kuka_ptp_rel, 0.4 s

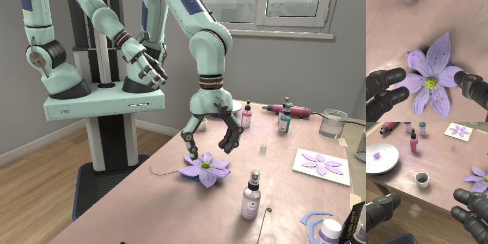R joints -64 22 -13 136 144 6 -72, 357 199 963, 30 63 -72, 91 -42 0, 79, tips 0 -52 176, 15 50 178, -15 50 178. L joints -25 49 -41 82 -5 58 64, 701 265 839, 10 4 -99, 0 -100 -4, 70, tips 0 54 177, 15 -40 170, -15 -38 168. Torso joints 413. Camera 1217 9 1180, -87 28 -41, 31 95 1

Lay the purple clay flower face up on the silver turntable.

R: GRIP(80.0)
L: PTP_REL {A1 0.88, A2 0.00, A3 0.31, A4 0.84, A5 0.20, A6 3.94, A7 0.02}
L: GRIP(46.3)
L: SET_thumb({thumb_x 0.0, thumb_y -13.2, thumb_z -15.6})
L: SET_index({index_x 0.0, index_y 7.3, index_z -3.7})
L: SET_middle({middle_x 0.0, middle_y 6.0, middle_z -2.7})
